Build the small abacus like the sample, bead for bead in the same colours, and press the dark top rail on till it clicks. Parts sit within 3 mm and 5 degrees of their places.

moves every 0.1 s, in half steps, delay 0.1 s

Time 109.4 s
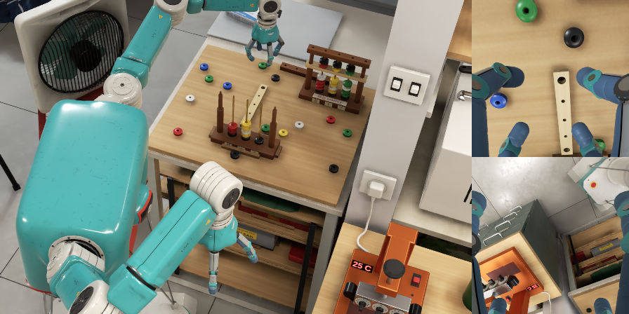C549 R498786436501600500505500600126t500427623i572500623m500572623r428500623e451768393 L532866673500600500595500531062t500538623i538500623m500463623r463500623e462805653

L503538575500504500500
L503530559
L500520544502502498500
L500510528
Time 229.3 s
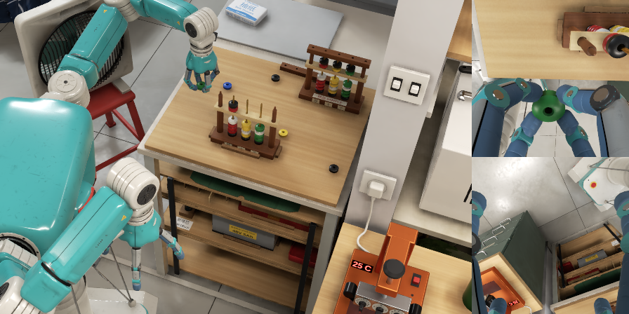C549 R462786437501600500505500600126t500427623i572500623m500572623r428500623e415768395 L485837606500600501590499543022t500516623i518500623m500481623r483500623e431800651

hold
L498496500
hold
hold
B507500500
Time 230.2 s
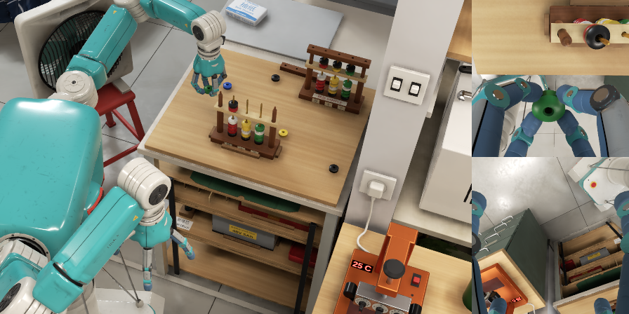C549 R470786437501600500505500600126t500427623i572500623m500572623r428500623e424768394 L494837603501600500591499542022t500516623i518500623m500481623r483500623e441800650

B557500500
B554500501
B547500501
B536500501
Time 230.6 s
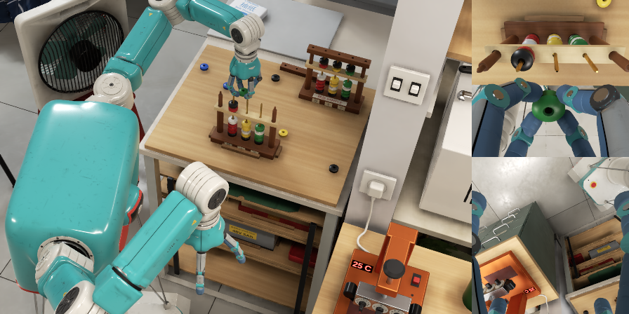C549 R495786435501600500505500600126t500427623i572500623m500572623r428500623e447768393 L518838602500600500591500542022t500516623i518500623m500481623r483500623e464800649

B522500501
Li492499497m501510496
hold
Li492499497m501510496r508499497
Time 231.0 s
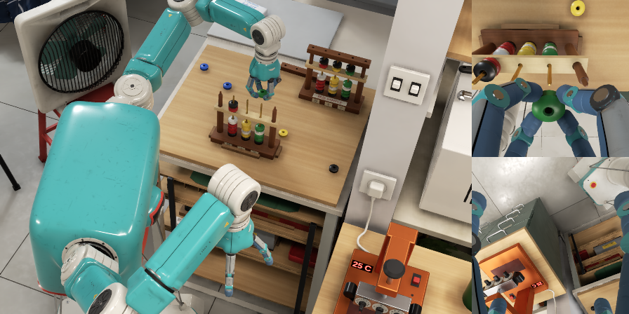C549 R505786435500600500505500600126t500427623i572500623m500572623r428500623e458768392 L528838601500600500591500542022t500516623i518500623m500481623r483500623e474800648

Li492499497m501509496r508499497
Li492499497m501509496r508499497
Li492499497m501510496
Lm501509496r508499496
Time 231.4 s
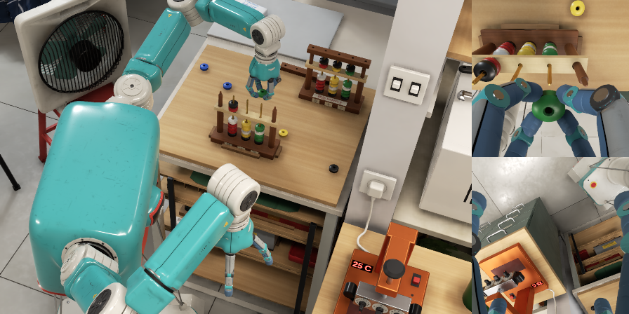C549 R505786435501600500505500600126t500427623i572500623m500572623r428500623e458768392 L528837601500600500591500542022t500516623i518500623m500481623r483500623e474800648

Lm501509496r508499496
Lm501509496r508499496
Lm501509496r508499497
L498506500i491499496m501509496r508499497
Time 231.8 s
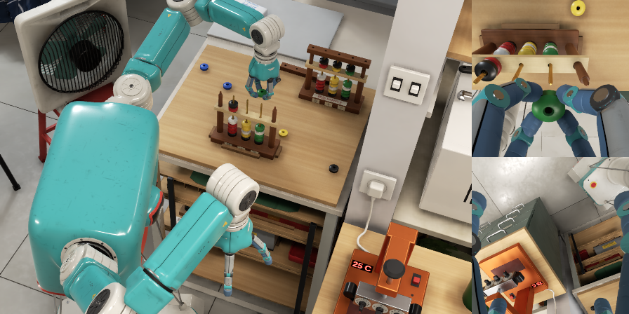C549 R505786435501600500505500600126t500427623i572500623m500572623r428500623e458768392 L528837601500600500591500542022t500516623i519500623m500481623r483500623e474800648

L500526500i491499496m501509496
L502536500m501509496
L502530500m501509496
L500522500m501509496
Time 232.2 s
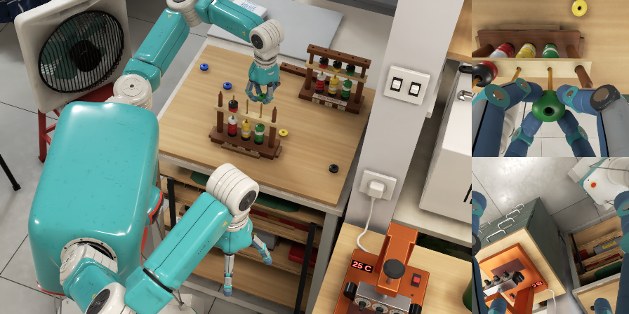C549 R504786435501600500505500600126t500427623i572500623m500572623r428500623e458768392 L528842601500600500591500542022t500516623i518500623m500481623r483500623e474802649

L498518500m501509496
L498520500m501509496
L498528500m502509496
L498536500m502509496
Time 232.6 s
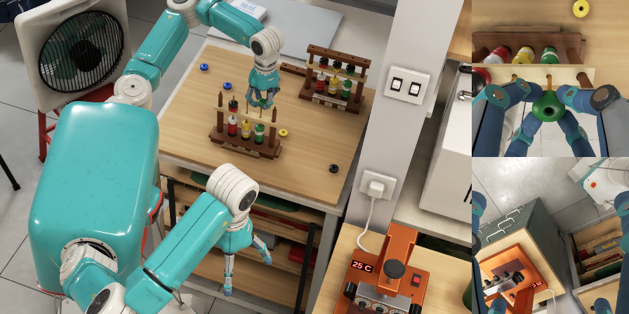C549 R504786435501600500505500600126t500427623i572500623m500572623r428500623e458768392 L528847601500600500591500542022t500516623i518500623m500481623r483500623e474803649

L498540500m502509496
L498538500m502509496
L498532500m502509496
L498522500m502509496
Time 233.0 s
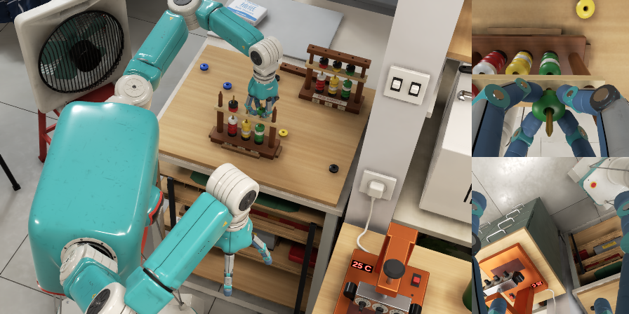C549 R504786435501600500505500600126t500427623i572500623m500572623r428500623e458768392 L528856601500600500591500542022t500516623i518500623m500481623r483500623e474805650

Lm502509496
Lm502509496
Lm502509496
Lm502509496
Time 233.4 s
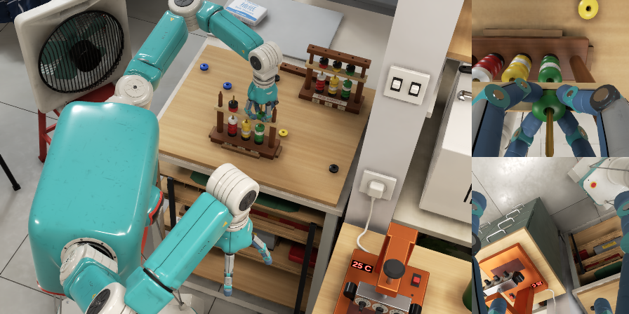C549 R505786435501600500505500600126t500427623i572500623m500572623r428500623e458768392 L528859601500600500591500542022t500516623i518500623m500481623r483500623e474806650

Lm502509496
Lm502509496
L500498500m502509496
L502498500m502509496
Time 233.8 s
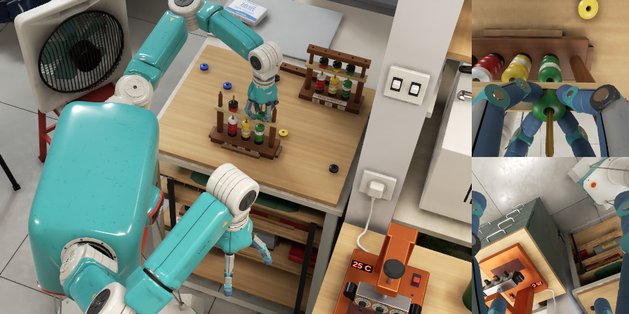C549 R505786435501600500505500600126t500427623i572500623m500572623r428500623e458768392 L528859601500600500591500542022t500516623i518500623m500481623r483500623e474806650

Lm502509496
Lm502509496
Lm502509496
Lt500495497i493499497m501507497r506499497
